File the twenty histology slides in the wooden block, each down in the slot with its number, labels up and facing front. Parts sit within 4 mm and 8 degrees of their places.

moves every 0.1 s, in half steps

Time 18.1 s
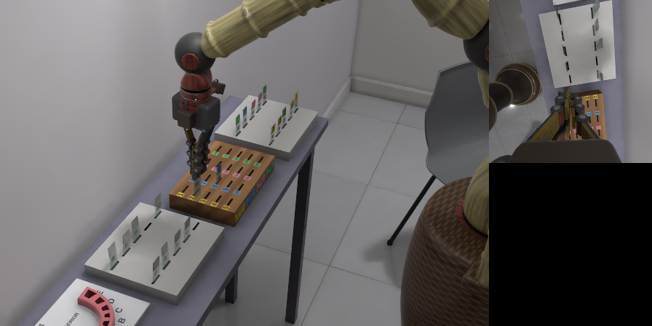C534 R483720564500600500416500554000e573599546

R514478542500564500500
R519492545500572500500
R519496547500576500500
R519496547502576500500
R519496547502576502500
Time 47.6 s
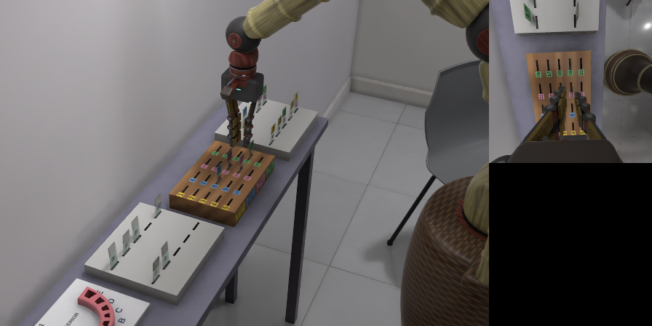C534 R506734612500600500592500460016e580603571

R453496391
R455494392
R455496392
R455496392
R453496391
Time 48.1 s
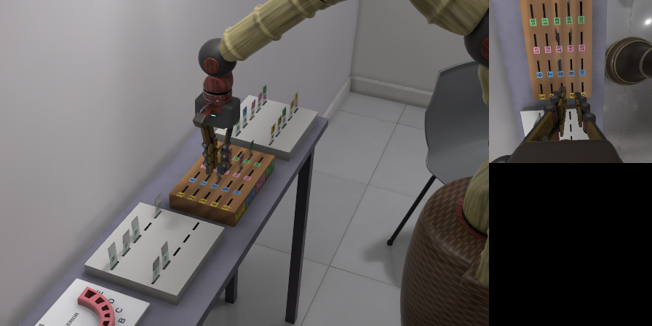C534 R494733585500600501592500460016e574602556

R453496391
R455496390
R455496392
R455498392
R453498393
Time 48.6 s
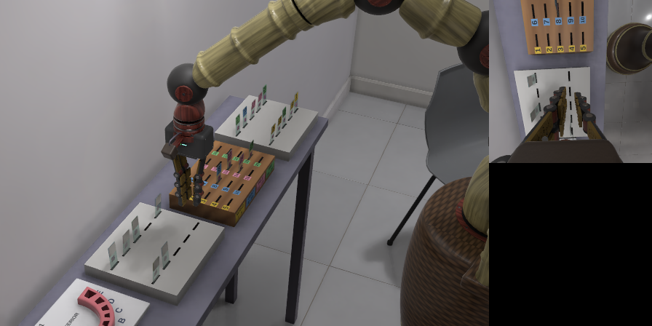C534 R479733552500600500592500460016e567605543

R455500392
R457506400
R463514413
R476514437
R487508466
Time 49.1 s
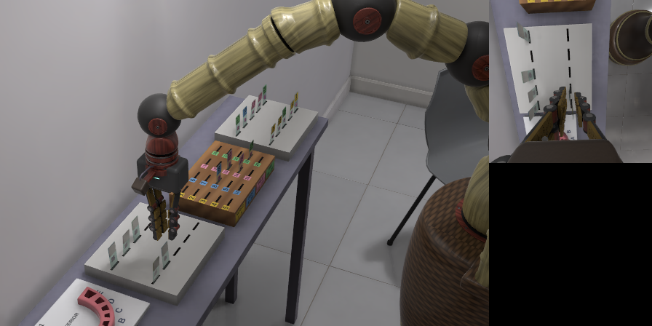C534 R469737529501600500592499460016e559612531

R498502488498498502500
hold
hold
hold
hold
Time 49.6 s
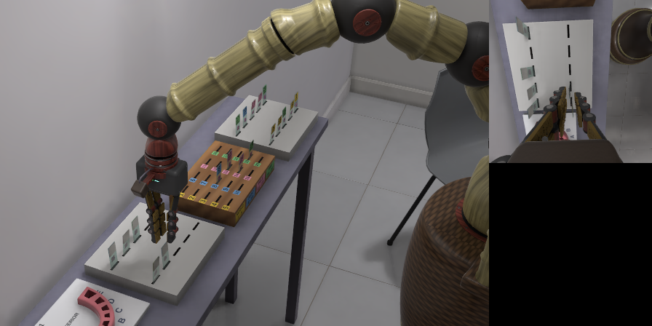C534 R468737529500600500592500461016e559613530

R502504500
R504514499
R504522499
R504524499
R502520502
